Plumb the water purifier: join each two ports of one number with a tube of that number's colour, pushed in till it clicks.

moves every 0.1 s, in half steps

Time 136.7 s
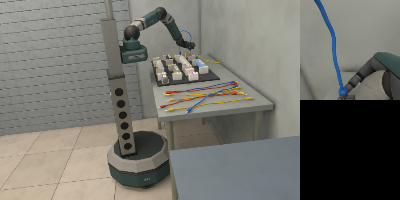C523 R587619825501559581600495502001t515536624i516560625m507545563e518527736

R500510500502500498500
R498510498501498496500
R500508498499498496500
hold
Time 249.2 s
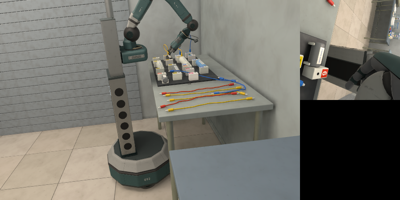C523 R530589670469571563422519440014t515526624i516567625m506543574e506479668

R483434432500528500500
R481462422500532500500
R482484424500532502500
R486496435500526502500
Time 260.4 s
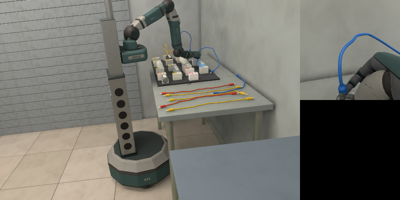C523 R590624748534557574594484469000t519537624i516559625m507545563e531515710

hold
hold
R500504498
R500498498
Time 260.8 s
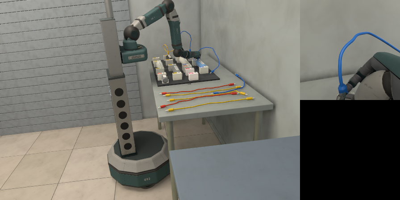C523 R590624748534558574594484469000t519537623i516560625m507545563e531514710

R500498498
R500498498t498521491i504476490
Rt500507498i502492498
Rt501499500i499501500
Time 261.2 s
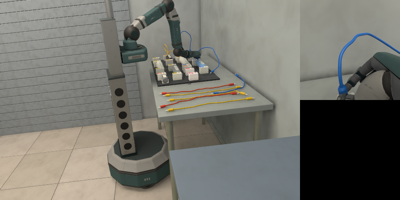C523 R590624748534558574594485469001t518536624i518560626m507545563e531513710

Rt501497500i498503500
Rt500496499i499504499
Rt498491500i499507499m500499505
Ri499505500m500499504
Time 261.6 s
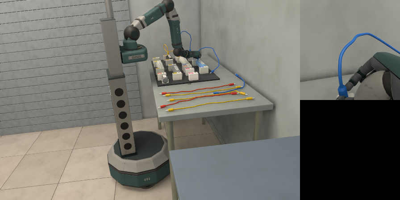C523 R590624748534558574594485469009t518531623i516565625m507544564e531513709

Rt498495501i500502501m500498508
Rm500498505
Rt499500500i500499500
Rm500500502
hold
Rt499500500m499501502
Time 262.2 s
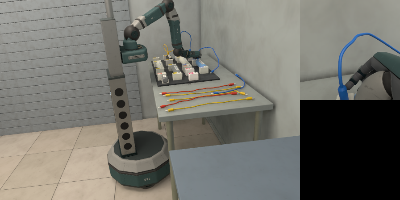C523 R590624748534558574594485469013t516526624i515567625m507542572e531513709

hold
Rm500501502
R499498496
R495488481500504500500m500501501
R493474459498506502500
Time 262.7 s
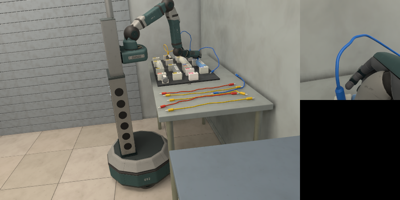C523 R589622746535559573593485467014t515526624i515567625m506543574e531512709

R511454431495512507500t501505499i501494499
R532442412490518514500t500502500i500498500
R551444399489520520500t501507499i501493499m500500499
R558454393487522522500t500498500i500501500m500500501
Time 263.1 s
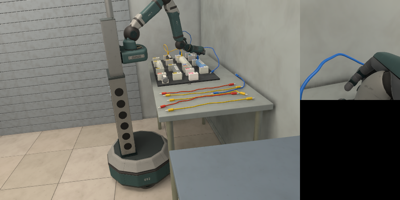C523 R597612728537567565590493457007t516531624i516562625m506544574e526499698

R561470387488522524500t499499501m500500501
R562484383490522524500i499503501
R562500385490522524500
R559512389492520524500
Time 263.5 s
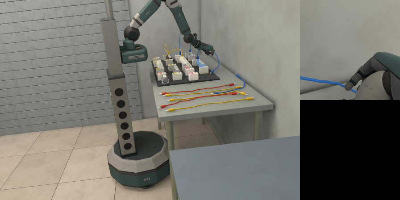C523 R609610705533577555583504444011t515529625i515565626m506544575e524493686

R553530400493516521500
R545544412495514519500
R537550427496510515500
R527546443498508511500
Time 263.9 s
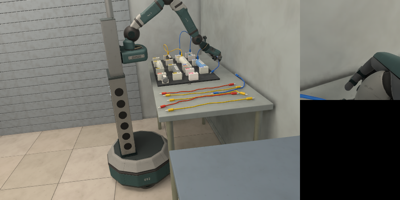C523 R617619689528582550576512437011t515529625i515565626m506544575e530499679

R515530465499504506500
hold
hold
hold
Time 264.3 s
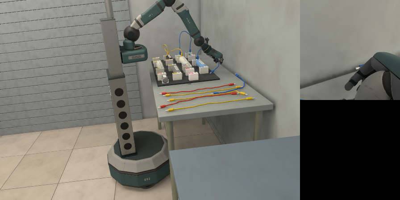C523 R618622686527583549575513436011t515529625i515565626m506544575e532503677

R500500498500500500500
hold
R497510507499498504500
R493524517498494511500
R490538524496492515500
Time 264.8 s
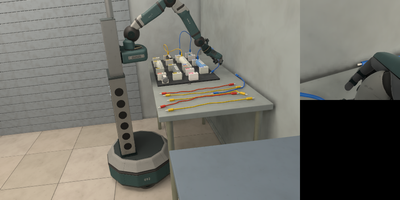C523 R617625688522585548576516437011t515529625i515565626m506544575e533504677

R492542526496492513500
R493540521497494509500
R499534516499496504500
R497526509
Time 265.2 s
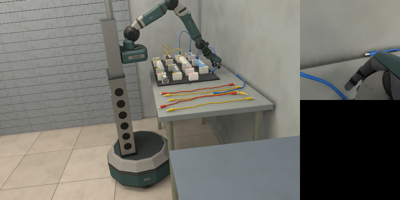C523 R616633692515586548578520440011t515529625i515565626m506544575e536509679

hold
R500502500
hold
Rt500507500i500494500
hold
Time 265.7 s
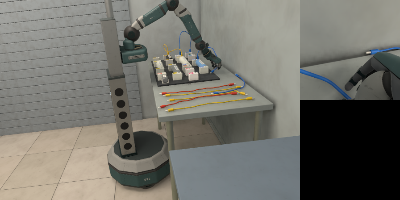C523 R616634692515586548578520440009t515530625i515564626m506544575e536510680

Rt500507500i500493500
Rt500506500i501493500
Rt500506500i501493500
Rt500506499i501493499
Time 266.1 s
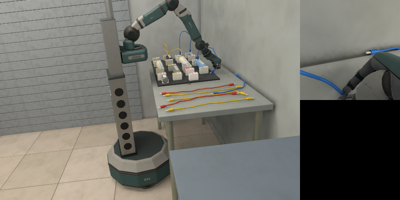C523 R616634692515586548578520440000t515537625i516556627m506544575e536510680

Rt500509499i501492498
Rt500508499i500495499
Rt502516494i503484494m500500498
Rt503527488i505471487m500500497
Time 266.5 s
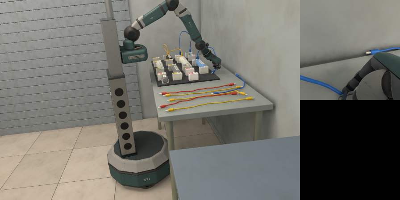C523 R616634692515586548578520440000t515538626i516555626m506544574e536510680

Rt505537481i508463480m500500497
Rm500500497
Rm500500497
Rm500500497
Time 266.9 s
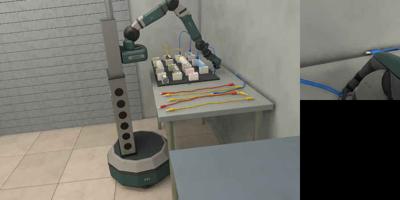C523 R616634692515586548578520440000t515538626i516554626m506544570e536510680

Rm500500497
Rm500500497
Rm500500497
Rm500500497
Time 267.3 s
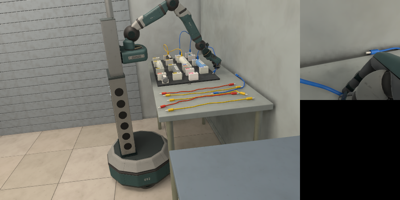C523 R616634692515586548578520440000t515538626i516554626m506544566e536510680

Rm500500497
R500480500498498500500m500501498
R500446502496496501500m500501498
R500408502496494501500
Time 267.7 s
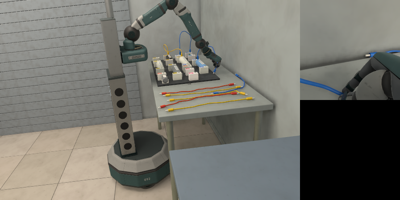C523 R616629692514587547579519441000t515538626i516554626m506545563e534506680

R500382502494492501500
R500370500492488501500
R500364500490486502500
R497378496484478501500
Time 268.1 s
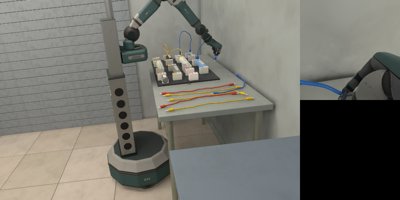C523 R616604692511589544583517446000t515538626i516554626m506545562e522491679

R493402493474464502500
R490434489468456503500
R488464488466452503500
R488488486466452503500
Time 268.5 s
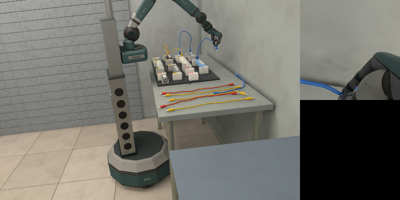C523 R614589689499597526595509469000t515538626i516554626m506545562e514484678

R486506486466450505500
R486528486468452505500
R486554488472458502500
R489574492480468501500
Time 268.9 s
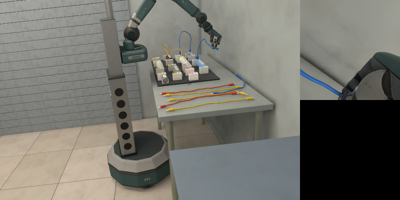C523 R610594685492600502600508499000t515538626i516554626m506545562e516486678

R493580495488482502500
R498576498
R500574500
R500570500
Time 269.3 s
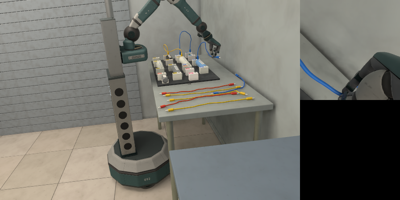C523 R610610684491600497599509507000t515538626i516554626m506545562e523493678

R500566500
R500550500t503531485i506469484m500500501
R500526500t501508495i501494497m500499505
Rt500481500i499521501m500498508
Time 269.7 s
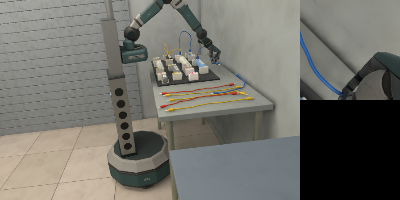C523 R610620684491600497599509507000t515538625i516555626m506544564e529498678

Rt500473500i499526500m500499506
Rt500470499i500524499m500500503
Rt500484499i500515498m500500502
Rt500494499i500507499m500500504
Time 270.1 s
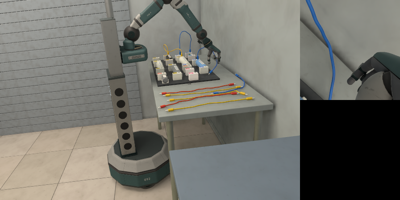C523 R610620684491600497599509507038t515510624i516581626m506543571e528498678

hold
hold
hold
hold
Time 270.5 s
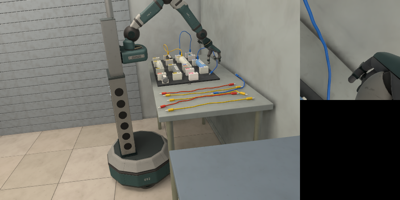C523 R610620684491600497599509507040t515509624i515584625m506543574e528498678

hold
hold
hold
hold
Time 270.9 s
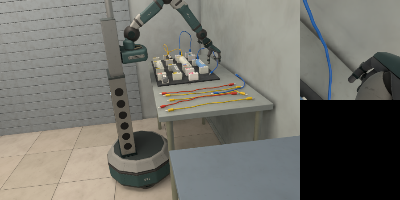C523 R610620684491600497599509507040t515509624i515584625m506543574e528498678

hold
hold
hold
hold
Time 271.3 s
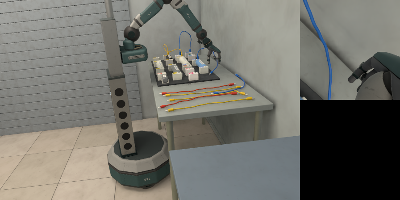C523 R610620684491600497599509507040t515509624i515584625m506543574e528498678

hold
hold
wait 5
R502466500
R504428501
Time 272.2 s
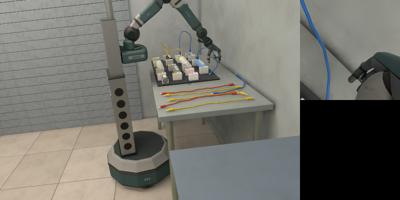C523 R610616684491600497599509507040t515509624i515584625m506543574e528497678

R504392501
R502376502
R502380502
R500402502
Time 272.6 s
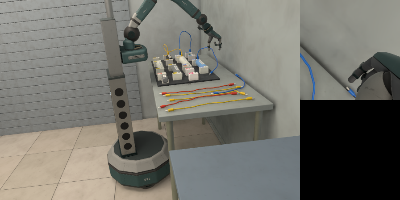C523 R610592685492600497599509507040t515509624i515584625m506543574e517486678

R500444500
R502480500
R502498500500500500500
hold
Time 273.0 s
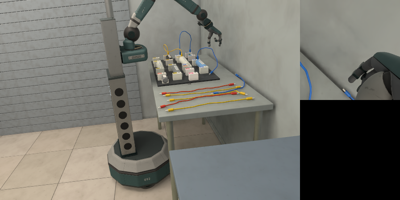C523 R611588685492600497599509507040t515509624i515584625m506543574e513484678

R500500500498496500500t500507500i500494500
R507500493490486502500t500513500i500488500
R514502486483472505500t500512500i500488500
R519502479475462508500t500510500i500488500
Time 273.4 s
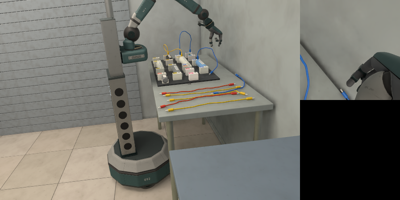C523 R612588682490599487597512519022t515520624i515573625m506543574e515485678

R521502476473454508500t500509500i500495500
R522500476471452509500t500504500i500495500
R520502474473450508500t500503500i500497500
R520502474473450508500i500496499
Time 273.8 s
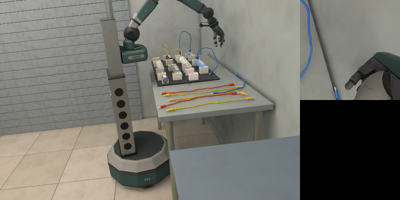C523 R617588677493593465585524547014t515526624i516566626m506543574e519489677

R520502472475450508500t501510498i501488497m500500498
R520502472475450508500t500503499i500496499m499500500
R520502472475450508500t501508498i501492498m500500498
R520502472477448510500t499496501i499506502m500500501
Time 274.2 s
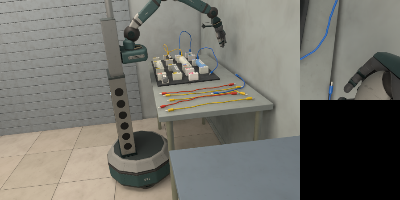C523 R621588671503586448562539568002t516533623i516558623m506543572e524493676

R520504471477448510500
R518508471477448510500m500500502
R517510469479448509500
R517514467479446509500
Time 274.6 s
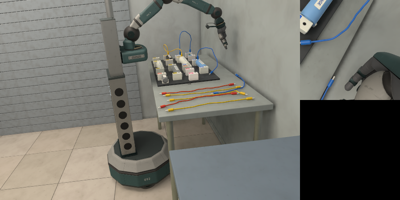C523 R625589664518578440531554579011t515528624i515565626m506543574e528498675

R519518467482446511500
R519524467482446511500
R519532467484448511500
R519544465484446511500
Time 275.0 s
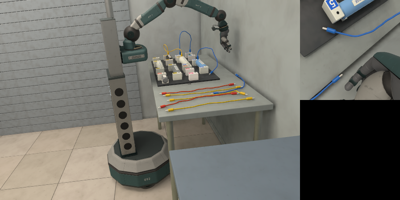C523 R630595658536572441496565576011t515528624i515565626m506543574e533504673

R519556465485446510500
R517572467487452508500
R514584471491460508500
R512590476493466507500
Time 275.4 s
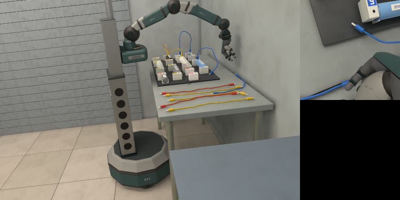C523 R634610652549571449468569565011t515528624i515565626m506543574e539515670

R511588480493468505500
R509582482495472505500
R508570485496478503500
R505544491498486502500
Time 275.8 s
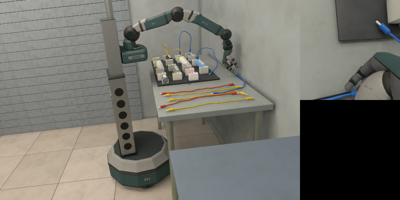C523 R636626649555571456455570555011t515528624i515565626m506543574e544527667

hold
R500500500
hold
R500496500500504498500t500497500i500503500
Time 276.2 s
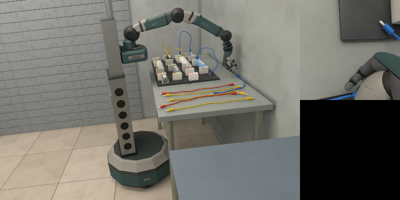C523 R636627648556571456454570555011t515528624i515565626m506543574e544529667

R495484507502516498500
R488470514506530497500
R483472521508544497500
R482480525512554496500
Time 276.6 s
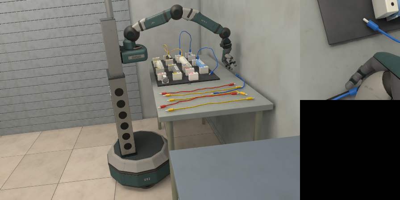C523 R633622651546572447470568567015t515525624i515568626m506543574e543524668

R482490525512558496500
R482494525512560496500
R482494525514560496500
R482496525514560496500
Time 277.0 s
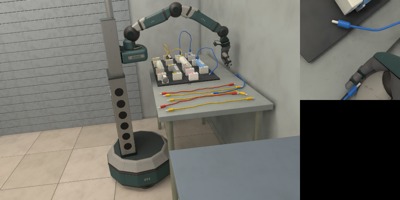C523 R629620656524576439504562578015t515525624i515568626m506543574e541520671

R481498523514558496500
R483498521514558496500
R483498521514560496500
R483498521514560498500
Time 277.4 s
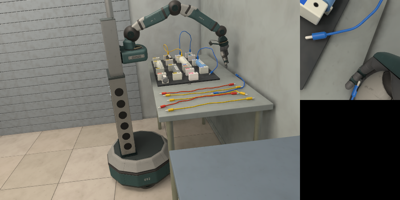C523 R624620660501581442538554575015t515525624i515568626m506543574e540517672

R481498521516560497500
R481498519515558495500
R481500517515558495500
R481500517515558495500
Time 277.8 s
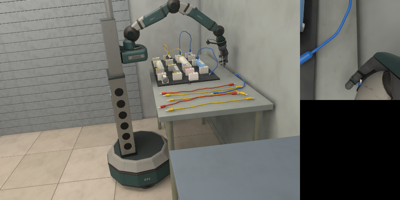C523 R620620664481587455568545558015t515525624i515568626m506543574e539514673

R481502517515560495500
R480502515516560497500
R480502515516558497500
R480506515515558495500
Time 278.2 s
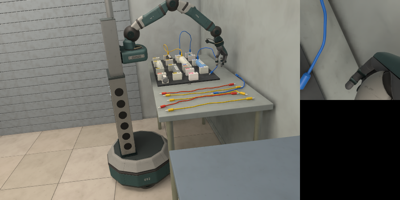C523 R615621668468592476587538530015t515525624i515568626m506543574e537510673

R478508516517558495500
R476510514517560495500
R476514514518558497500
R478518514518556497500
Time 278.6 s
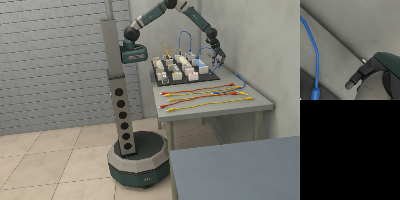C523 R610624672466594501594534496015t515525624i515568626m506543574e534506673

R480522513516550497500
R481518509514540496500
R489510506508524499500
hold
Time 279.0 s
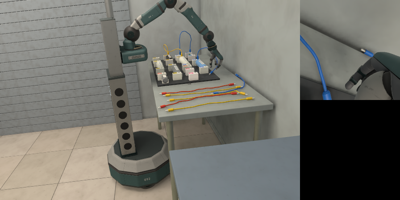C523 R607627675470594516591533476015t515525624i515568626m506543574e534505673

hold
hold
R495516505
R489530510500498500500
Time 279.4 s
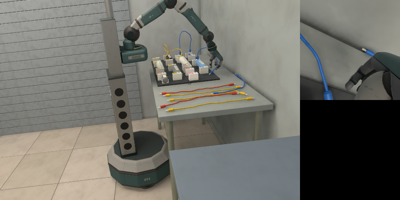C523 R607629675470594516591533476015t515525624i515568626m506543574e534506673

R488538514500496500500
R490534516
R492526515
R494520515500498500500t500501500i500499500
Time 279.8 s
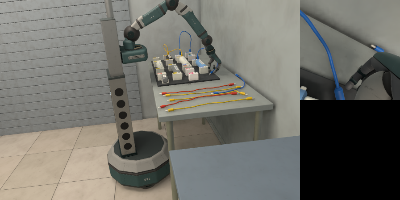C523 R605635678469594516592533478015t515525624i515568626m506543574e536509674

R497512509t500505500i500495499m500500499
R499506504t500504500i500497500m500501500
R500504502t500504499i500496499m500500499
R498504502t500504500i500496500m500500501
